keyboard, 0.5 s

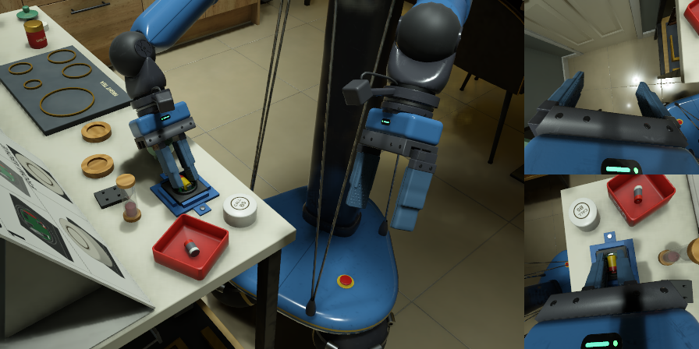R -120 593 683, 38 81 -45, -77 0 -64, 21. L 161 458 474, -22 82 -53, -34 45 83, 94. Camera 632, 2 65 76, 100 -3 0

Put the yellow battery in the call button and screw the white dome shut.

R> r12 z3
